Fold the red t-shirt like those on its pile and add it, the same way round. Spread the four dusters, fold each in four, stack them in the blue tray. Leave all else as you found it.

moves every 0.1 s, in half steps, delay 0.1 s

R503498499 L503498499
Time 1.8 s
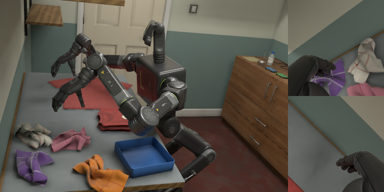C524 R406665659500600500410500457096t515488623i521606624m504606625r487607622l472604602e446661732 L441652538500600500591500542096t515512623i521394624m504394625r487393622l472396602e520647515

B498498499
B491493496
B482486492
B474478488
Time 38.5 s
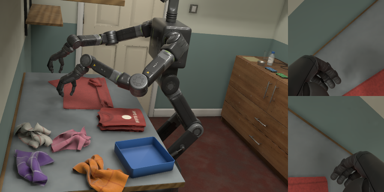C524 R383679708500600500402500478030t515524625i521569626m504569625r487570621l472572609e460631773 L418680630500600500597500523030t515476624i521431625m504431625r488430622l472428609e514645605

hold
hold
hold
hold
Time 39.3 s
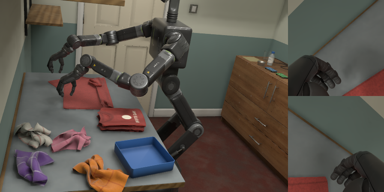C524 R382680708500600500402500478030t515524625i521569626m504569625r487570621l472572609e460631772 L418680630500600500597500523030t515476624i521431625m504431625r488430622l472428609e514645605

R540498512 L501502498
R555500516 L504504498
R564500522 L504506498
R570500523 L500506496
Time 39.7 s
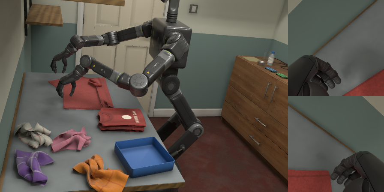C524 R390680710500600500402500478030t515524625i521569626m504569625r487570621l472572609e463634781 L418681629500600500597500523030t515476624i521431625m504431625r488430622l472428609e514645605

R575500523 L500508496
R578500521e522508553 L500508496
R582502523 L501510494
R583502524501498498500 L501508494
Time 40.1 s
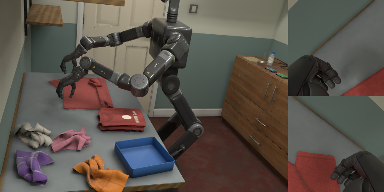C524 R405680715499600500402499478030t515524625i521569626m504569625r487570621l472572609e468636792 L417683628500600500597500523030t515476624i521431625m504431625r488430622l472428609e514646605

R583502524 L501508494
R582502523 L500508496
R577502522 L500508496
R573500522 L500508496
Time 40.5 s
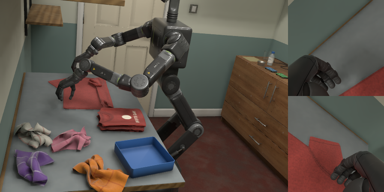C524 R422681719500600500403500477030t515524625i521569626m504569625r487570621l472572609e473638801 L417686627500600500597500523030t515476624i521431625m504431625r488430622l472428609e515646605

R565500520e518498532 L500508496
R560500517 L500506496
R550500513 L502504497
R530500508
